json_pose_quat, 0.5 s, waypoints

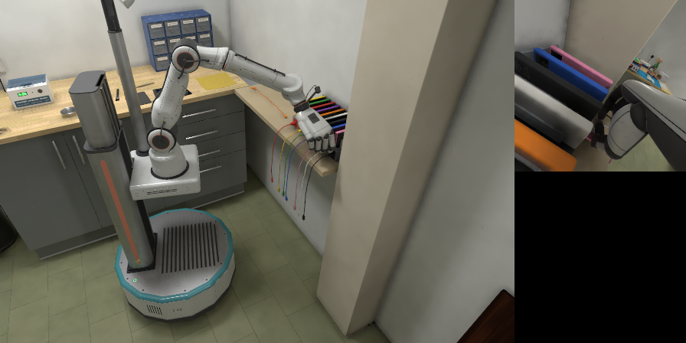R 703 -176 926, 18 2 -98, 36 -93 5, 1, tips 24 50 155, 26 81 158, 9 64 89, -14 61 79, -32 59 72. Base. Camera 241 -1273 1728, 13 78 -61, 98 -18 -1
{"arm": {"position": [0.703, -0.176, 0.926], "rotation": [0.009, 0.979, 0.185, 0.091], "gripper": 0.001, "thumb": [0.024, 0.050, 0.155], "index": [0.026, 0.081, 0.158], "middle": [0.009, 0.064, 0.089], "ring": [-0.014, 0.061, 0.079], "little": [-0.032, 0.059, 0.072]}, "base": [0.000, 0.000, 0.000]}

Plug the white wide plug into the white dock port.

{"arm": {"position": [0.705, -0.176, 0.925], "rotation": [0.009, 0.980, 0.178, 0.090], "gripper": 0.000, "thumb": [0.026, 0.064, 0.149], "index": [0.028, 0.068, 0.150], "ring": [-0.014, 0.060, 0.080], "little": [-0.031, 0.059, 0.072]}}
